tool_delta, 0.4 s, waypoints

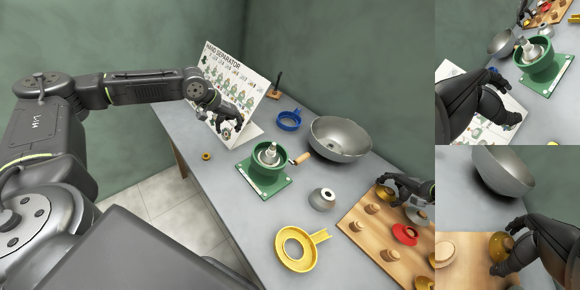R 560 548 246, 0 100 0, 10 0 99, 69, tips 12 -2 104, 20 80 105, 5 80 105, -8 34 55, -18 33 50. L 35 419 412, 0 100 0, -98 0 -21, 46, tips 12 -10 105, 20 -68 105, 5 -69 105, -8 -34 55, -18 -33 50. Base. Head 28 50. Camera 1341, 0 77 64, 100 0 0

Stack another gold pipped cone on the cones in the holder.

R499499500500500499489t501506500i500494500m500495500r500500500l500500500 L500500500t500500500i500500500l500500500 B500500500
